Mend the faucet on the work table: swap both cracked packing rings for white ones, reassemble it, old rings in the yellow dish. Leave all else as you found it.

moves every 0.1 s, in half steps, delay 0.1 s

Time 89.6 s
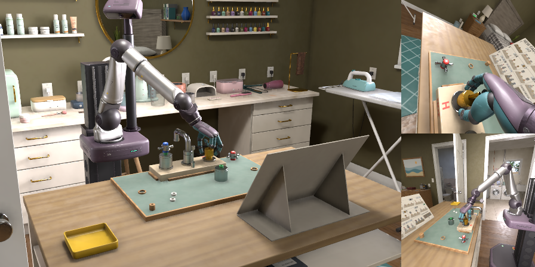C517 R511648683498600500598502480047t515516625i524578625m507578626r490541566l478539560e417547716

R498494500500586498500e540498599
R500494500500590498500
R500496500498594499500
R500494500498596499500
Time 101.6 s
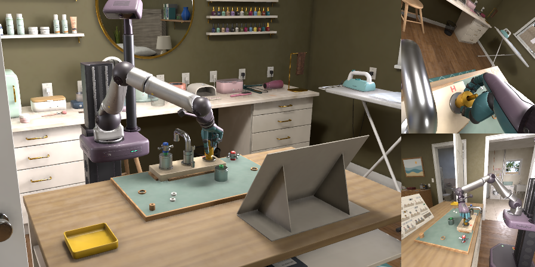C517 R511646683501600498530501595029t513523624i523568625m505567624r490543556l478542551e424566686

R496496499503344503500
R496496499503372503500
R496496499503416503500
hold
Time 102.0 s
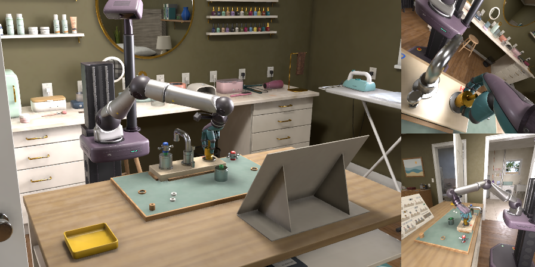C517 R511646683502600499456501590029t514524624i525568625m506568624r490543556l478542551e441580685

Rt504531490i497485496m500487495
Rt503525493i498488497m500490496
hold
hold
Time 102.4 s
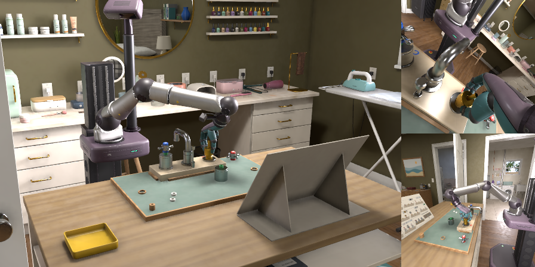C517 R511645683501600500446500584030t514523624i524568625m506568625r490543556l478542551e445583686

R498486500500504500500
R498466500500514500500
R496448501500532500500
R496436501500556500500
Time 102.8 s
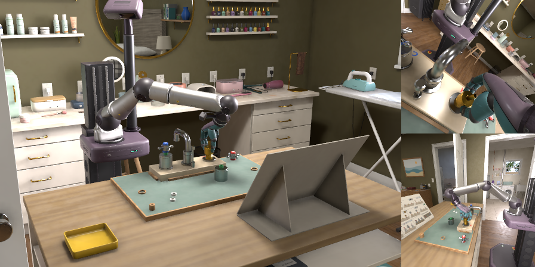C517 R511643683501600500449500586030t514523624i524568625m506568625r490543556l478542551e445583686

R496434501500574500500
R498432500500584500500t504528491i498486496m500487496
R496438501500584500500t505532489i497484495m499486495
R496444501502576500500t505535487i497482494m499484494
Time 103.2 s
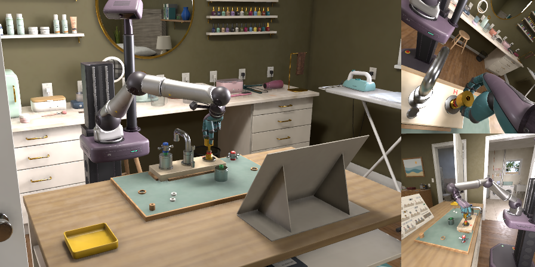C517 R511634683500600500482500598030t514524624i524568625m506568625r490543556l478542551e438576686

R496458501502558500500
R498472500
hold
hold
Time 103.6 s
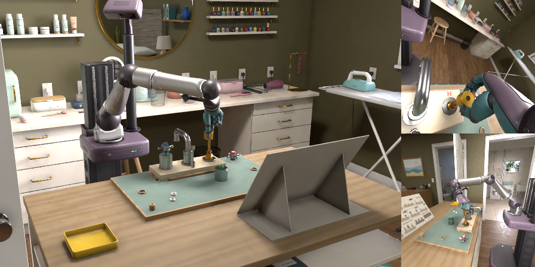C517 R511628683500600500511500599029t515524624i524569625m506567625r490543556l478542551e430569687

hold
R496498501
hold
R511498493500510500500
R534498479500526500500
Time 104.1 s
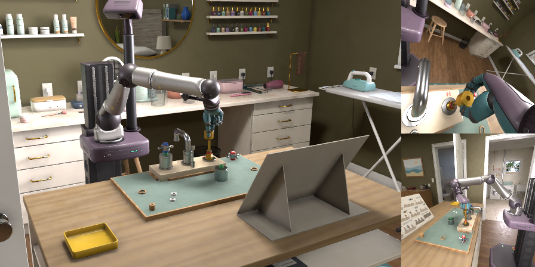C517 R511627683500600500513500599029t515524624i524569625m506567625r490543556l478542551e430569687

R570502458500548500500
R603508435500572500500
R625528423498586500500t503534487
R634554416498592500500
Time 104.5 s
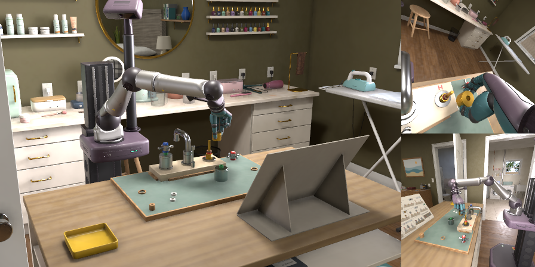C517 R522628676500600500537500593029t515524624i524569625m506567625r490543556l478542551e434572686

R619590426498582500500
R598622440500568500500
R566632458500546498500
R539624476500528498500
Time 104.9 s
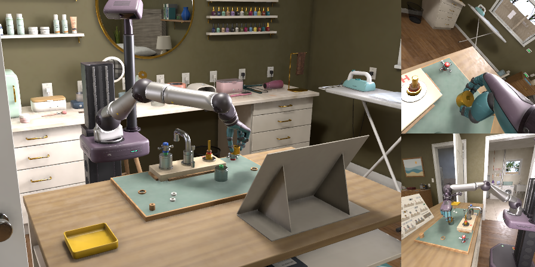C517 R539641665498600501571501570029t515524624i524569625m506568625r490543556l478542551e444583685

R518598489498514499500
R505570497
R500546498
R498528499t502530490i498484496m500487495
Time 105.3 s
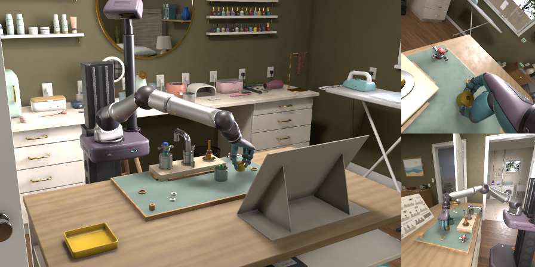C517 R543656663499600500577501564029t515524624i524569625m506568625r490543556l478542551e447590682

R498516500t501524493i499487497m500490496
Rt500523493
R497504503t500511497i499494498m500495498
Rt501500500i499500500m500499500
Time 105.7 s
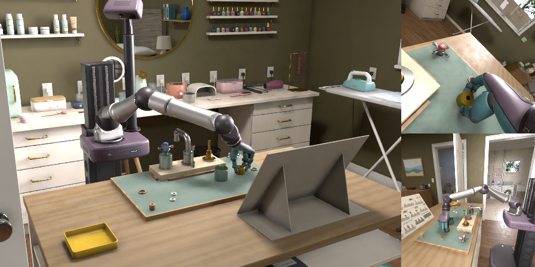C517 R543659663499600500577501564030t514524624i524569626m506568625r490543556l478542551e447591682

Rt501498500i499503500m500502500
Rt501497500i500505500m500504500
Rt500494500i500508500m500508500r500499502l500499502
R498498500t500495500i500505500r500497504
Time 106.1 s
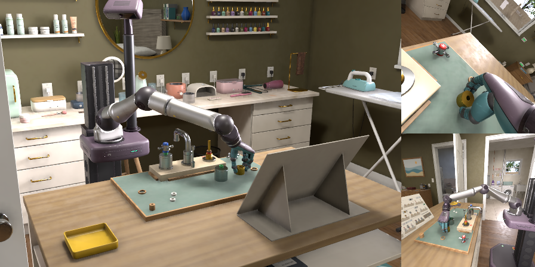C517 R543660663499600500577501564037t515520624i524572625m506571625r490543556l478542551e447591682

Rt500498500i500502500m500504500r500498506l501498506
Rr500499504l500499503
Rl501498504
Rm501500500r500500502l501499503
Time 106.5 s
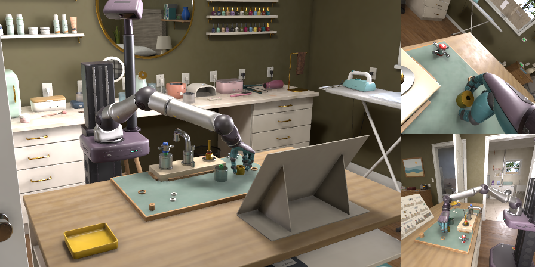C517 R543660663499600500577501564044t515517624i524576625m506576625r490541562l478540556e447591682

Rt500501500l501499503
Rr500500502l500500502
Rr500500502
Rr500500502l500500501
hold
R496482501
R496458501
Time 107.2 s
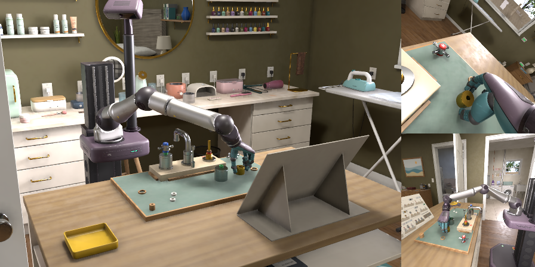C517 R543660663499600500577501564044t515518624i524576625m507576625r490540565l479539560e447591682

R496418501
R497380503500502500500
R482354511500512500500
R461346524500528500500t500501500i500499500
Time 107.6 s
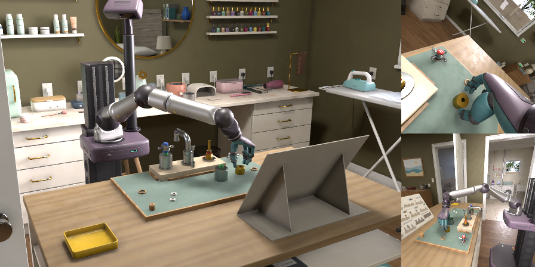C517 R543651663499600500577501564044t515518624i524576625m507576625r490540566l479539560e447588683

R434368540500546498500t500504500i500495500m500496500
R412404553500560498500
R400442561500570498500t500500501i500499500m500499500
R384468571500582500500t501507499i500497499m500497499l500500499
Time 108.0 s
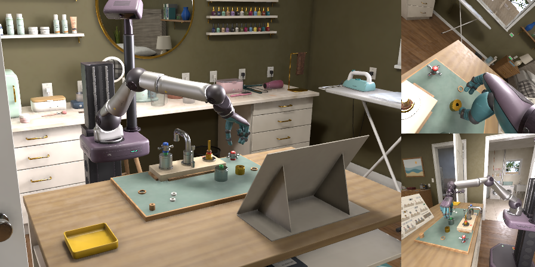C517 R536630667500600500588501548037t515520624i524572625m507573625r490540566l479539560e435570690

R371486578500592500500t500501500i500499500m500498500l501500500
R378506572500586500500t501510498i500494499m499495499r500500499l500500499
R399520557500570498500t500498500i500501500m500500501r500500501l500500501
R435524535501546498500m500501501
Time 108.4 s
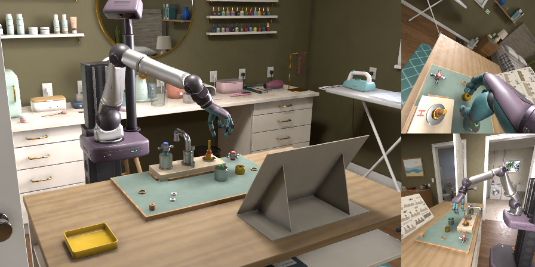C517 R519626678500600500600500507031t515524624i524570625m506571624r490540566l479539559e416549710

R463518518i500503501r500500501
hold
hold
hold
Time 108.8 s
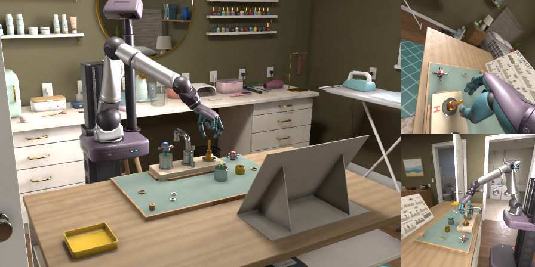C517 R511629682501600500599499487034t515522624i524571626m506571625r490540566l479539560e410544719

hold
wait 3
R498516500
R498536500
R498560500
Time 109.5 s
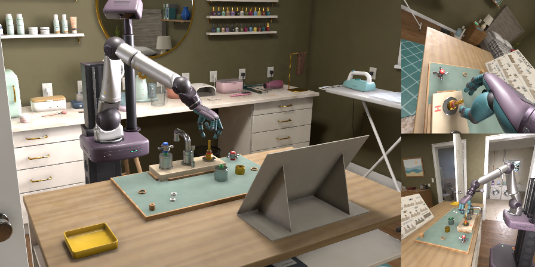C517 R511630683501600500599499487034t515522624i524571626m506571625r490540566l479539560e410544719

R498574499498500500500t500504501i500494500m500495500
R496576499
R496568499t500504500i500494500m500495500
R496546501500500500500t500506500i500494500m500495500
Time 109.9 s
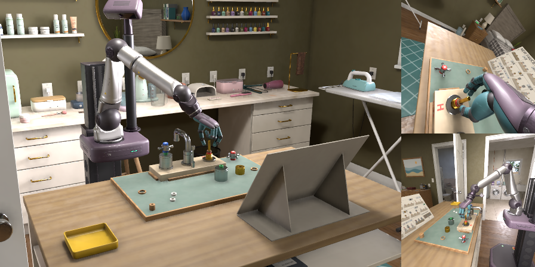C517 R511640682500600500599500487028t515525625i524567626m506568625r490540566l479539560e413546715

Rt500506500i500494500m500495500
R498510500i500494500m500495500
R498502500t500505500i500493500m500495500
Rt500501500i500498500m500495500
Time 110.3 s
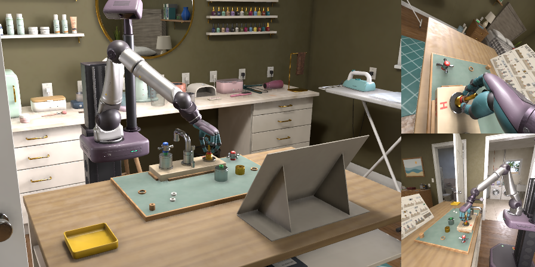C517 R511645682500600500599500487017t515530625i524561626m506563625r490540566l479539560e414547713

Ri500499499m500494500
Rt500504499i499496499m500499500l500500499
Rt500510497i499494498m500499498r500500499
Rm500499498r500500497l501500497
